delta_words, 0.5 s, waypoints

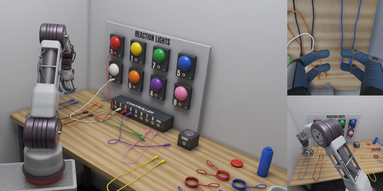R -391 781 1809, -2 100 3, -77 -3 64, 22, tips 18 -19 131, 18 19 131, -18 19 131, -18 -19 131. Base. Camera 893, 3 39 92, 100 -8 0

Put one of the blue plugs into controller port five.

R left 36 down 89 away 86 tipnear 1 tipright 1 open 1t500500500i500500500m500500500r500500500 B500500500
